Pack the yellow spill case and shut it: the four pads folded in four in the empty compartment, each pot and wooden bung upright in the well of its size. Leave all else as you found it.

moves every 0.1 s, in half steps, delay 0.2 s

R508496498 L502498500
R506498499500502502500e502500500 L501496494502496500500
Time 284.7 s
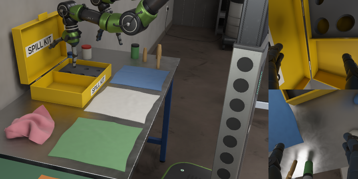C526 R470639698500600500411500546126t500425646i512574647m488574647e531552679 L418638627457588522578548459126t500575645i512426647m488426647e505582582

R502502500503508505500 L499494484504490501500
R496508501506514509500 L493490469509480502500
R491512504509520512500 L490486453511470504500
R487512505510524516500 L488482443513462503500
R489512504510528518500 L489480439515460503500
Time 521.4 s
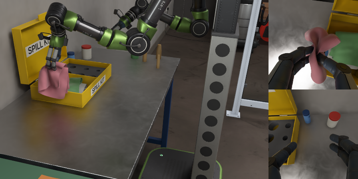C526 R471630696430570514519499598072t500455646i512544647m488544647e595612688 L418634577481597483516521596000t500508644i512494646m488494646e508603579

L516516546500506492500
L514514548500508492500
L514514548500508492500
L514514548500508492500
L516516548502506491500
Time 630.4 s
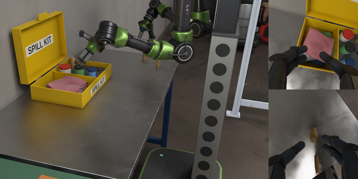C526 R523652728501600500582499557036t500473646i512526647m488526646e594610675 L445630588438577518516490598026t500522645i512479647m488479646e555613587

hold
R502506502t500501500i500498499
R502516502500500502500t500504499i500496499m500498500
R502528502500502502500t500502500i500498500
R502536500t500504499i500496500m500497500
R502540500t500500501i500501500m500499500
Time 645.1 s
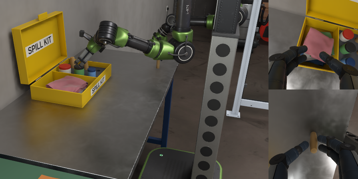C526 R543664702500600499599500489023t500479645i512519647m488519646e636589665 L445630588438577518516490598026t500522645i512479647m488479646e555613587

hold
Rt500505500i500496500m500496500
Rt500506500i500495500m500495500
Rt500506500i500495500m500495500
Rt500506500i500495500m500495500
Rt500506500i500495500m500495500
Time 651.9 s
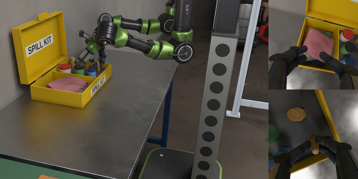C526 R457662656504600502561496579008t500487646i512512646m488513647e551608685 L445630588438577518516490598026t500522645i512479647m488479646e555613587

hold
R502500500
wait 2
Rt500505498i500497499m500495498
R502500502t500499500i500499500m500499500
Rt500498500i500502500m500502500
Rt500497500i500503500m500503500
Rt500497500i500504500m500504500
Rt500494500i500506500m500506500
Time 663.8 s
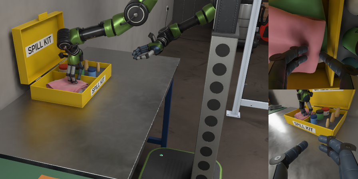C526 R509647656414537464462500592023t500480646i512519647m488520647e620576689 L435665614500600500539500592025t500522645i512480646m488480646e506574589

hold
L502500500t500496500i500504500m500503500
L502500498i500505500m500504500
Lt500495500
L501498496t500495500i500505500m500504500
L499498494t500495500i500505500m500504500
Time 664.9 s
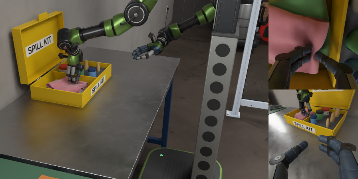C526 R509647656414537464462500592023t500480646i512519647m488520647e620576689 L434665613500600500539500592005t500511645i512490647m488488646e506574589

Lt500495500i500506500m500504500
Lt500494499i500506499m500505500
Lt500498499i500508499m500506500
Lm500507499
Li500504499m500508499
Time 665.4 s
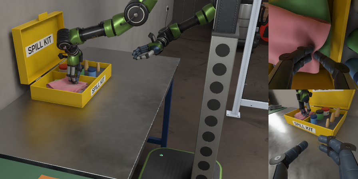C526 R509647656414537464462500592023t500480646i512519647m488520647e620576689 L434665612500600500539500592001t500511647i512493648m488492648e506574589

Lt500495498i500505498m500503499
Lt500490496i500508496m500505497
Lt500485493i500512494m500509495
L500496500t500482491i500514493m500512494
L502492498t500482492
L502484498m500511495
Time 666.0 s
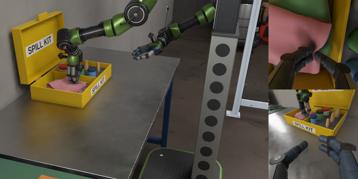C526 R509647656414537464462500592023t500480646i512519647m488520647e620576689 L434665612500600500539500592000t500511647i512494648m488494647e506574589

L501476496
L501472494
L500468492500498500500
L500468492500496500500
L500468492500496500500
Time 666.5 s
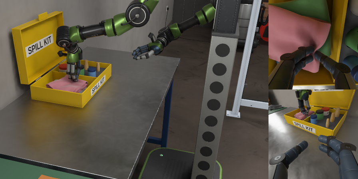C526 R509647656414537464462500592023t500480646i512519647m488520647e620576689 L434660611500600500538500592000t500511647i512494648m488494647e508575588

L500470490500494500500
L498470488
L498472488500494500500
L498476490
L501484494
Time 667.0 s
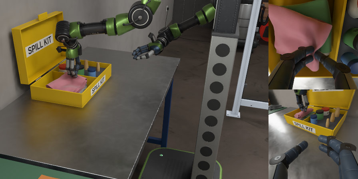C526 R509647656414537464462500592023t500480646i512519647m488520647e620576689 L433654609500600500535500594000t500511647i512494648m488494647e511576587

L502490498500498500500
L502496500
hold
hold
L499492496
L496482491
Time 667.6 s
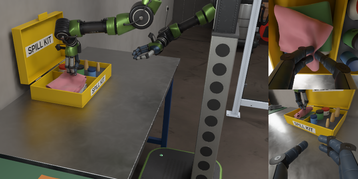C526 R509647656414537464462500592023t500480646i512519647m488520647e620576689 L433652608500600500534500594000t500511647i512494648m488494647e511576587

L493470485500498500500
L490462482
L490456480500496500500
L490452480
L490452480500496500500
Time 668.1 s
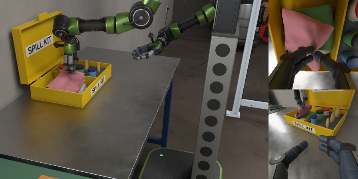C526 R509647656414537464462500592023t500480646i512519647m488520647e620576689 L431647606500600500533500595000t500511647i512494648m488494647e511576586

L490452482
L490450482498496502500
L490450482495496505500
L492450483495494505500
L493452485493496506500
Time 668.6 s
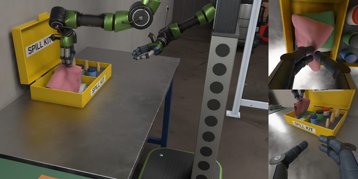C526 R509647656414537464462500592023t500480646i512519647m488520647e620576689 L429637602499600499530501595000t500511647i512494648m488494647e510576585

L496458489495496505500
L496466491
L499478494498498502500
hold
hold
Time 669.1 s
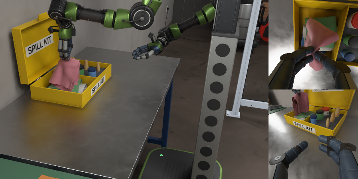C526 R509647656414537464462500592023t500480646i512519647m488520647e620576689 L427629599496600496527505596000t500510646i512494648m488494647e511576585

hold
hold
hold
hold
hold
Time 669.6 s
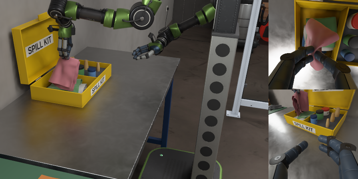C526 R509647656414537464462500592023t500480646i512519647m488520647e620576689 L427629599495600496527505596000t500510646i512494648m488494647e511576585

hold
hold
hold
hold
hold
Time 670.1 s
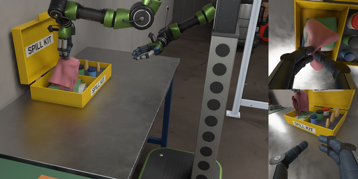C526 R509647656414537464462500592023t500480646i512519647m488520647e620576689 L427629599495600496527505596000t500510646i512494648m488494647e511576585

hold
hold
hold
hold
hold
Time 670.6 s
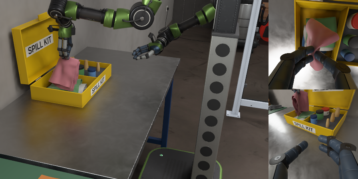C526 R509647656414537464462500592023t500480646i512519647m488520647e620576689 L427629599495600496527505596000t500510646i512494648m488494647e511576585

hold
hold
hold
L504490509
L506480519502498502500
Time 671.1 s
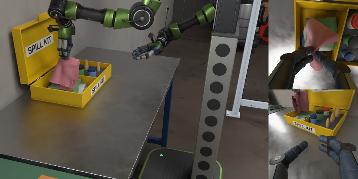C526 R509647656414537464462500592023t500480646i512519647m488520647e620576689 L427628599495600496527505596000t500510646i512494648m488494647e511576585

L507466533
L509458545504496501500
L512456557506496501500
L515460562506496501500
L518468568506496501500
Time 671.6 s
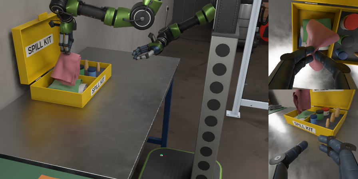C526 R509647656414537464462500592023t500480646i512519647m488520647e620576689 L429622607495600498525503597000t500510646i512494648m488494647e512577587

L519478570506498501500
L519488572506498501500
L521494573506500501500
L524496575506500501500
L523496571506500501500
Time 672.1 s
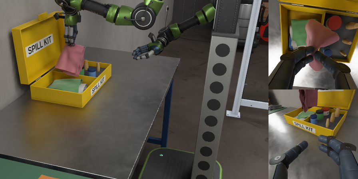C526 R509647656414537464462500592023t500480646i512519647m488520647e620576689 L432618622494600502524499597000t500510647i512494648m488494647e515578590

L521496561
L516498548
L510498531
L507500513
L502506500
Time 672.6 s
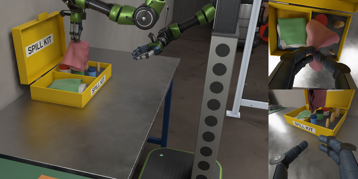C526 R509647656414537464462500592023t500480646i512519647m488520647e620576689 L435618632494600504524497597000t500510647i512494648m488494647e517578593

L500512490
L496522480498502500500
L495530475
L494534471496502499500
L493536469496502499500
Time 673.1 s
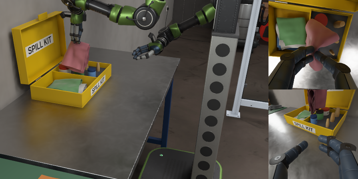C526 R509647656414537464462500592023t500480646i512519647m488520647e620576689 L434622630494600503525498597000t500510647i512494648m488494647e517579592

L493536467496502499500
L493536467496502499500
L493534465498502498500
L492532463497502496500
L492530463
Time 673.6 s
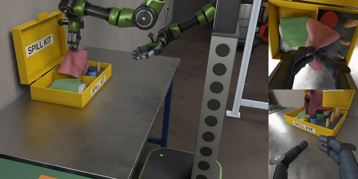C526 R509647656414537464462500592023t500480646i512519647m488520647e620576689 L433629624495600501526500597000t500510647i512494648m488494647e516578591

L490530463499502496500
L490530463
L492528461
L491526459498500498500
L491526459
